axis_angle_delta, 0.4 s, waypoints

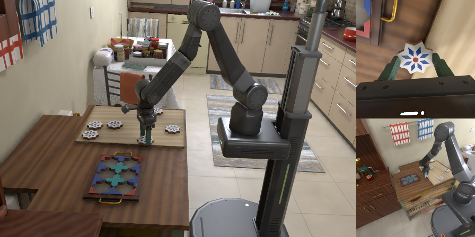R 517 117 57, 0 0 -100, 37 -93 0, 68. Base. Camera 425 1395 787, -3 -90 -44, -100 1 5

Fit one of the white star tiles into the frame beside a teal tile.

position: 2.9 9.0 0.0; rotation: 0.99 -0.12 0.08 0.3; gripper: 5.9
